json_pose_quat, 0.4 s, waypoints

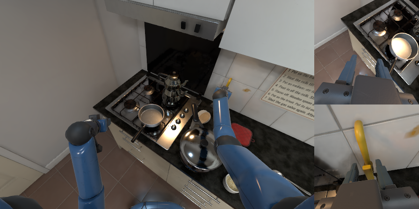R 792 -458 240, 71 -50 -50, -58 -82 0, 42. L 470 259 348, 67 6 -74, 10 -100 0, 46. Base. Head 0 50. Camera 108 0 911, 64 0 -77, 0 -100 0
{"right": {"position": [0.792, -0.458, 0.240], "rotation": [0.151, 0.824, -0.263, 0.479], "gripper": 0.042}, "left": {"position": [0.470, 0.259, 0.348], "rotation": [0.017, -0.933, -0.045, -0.357], "gripper": 0.046}, "base": [0.000, 0.000, 0.000], "head": [0.001, 0.872]}

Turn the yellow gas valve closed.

{"right": {"position": [0.793, -0.458, 0.239], "rotation": [0.151, 0.824, -0.263, 0.478], "gripper": 0.002}, "head": [0.004, 0.871]}
